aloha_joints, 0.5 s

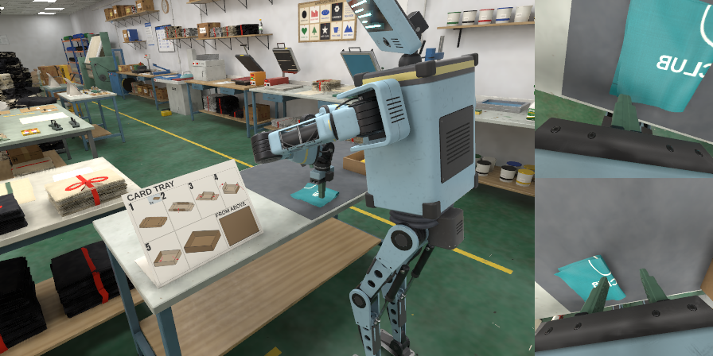R joints 84 10 -88 70 -93 90 59, 461 -33 907, -24 0 -97, 0 -100 0, 54. L joints 80 34 -105 122 -119 79 -79, 292 118 850, -1 2 -100, 12 -99 -2, 0. Torso joints 505. Base. Camera -525 1073 1474, 71 -58 -40, -64 -76 -5
[1.391, 0.592, -1.825, 2.131, -2.072, 1.381, -1.387, 0.00, 1.466, 0.180, -1.539, 1.221, -1.625, 1.578, 1.037, 0.49, 0.505, 0.000, 0.000, 0.000]

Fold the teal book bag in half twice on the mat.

[1.393, 0.423, -1.806, 2.002, -2.028, 1.395, -1.354, 0.00, 1.463, 0.178, -1.540, 1.218, -1.625, 1.577, 1.035, 0.49, 0.506, 0.000, 0.000, 0.000]
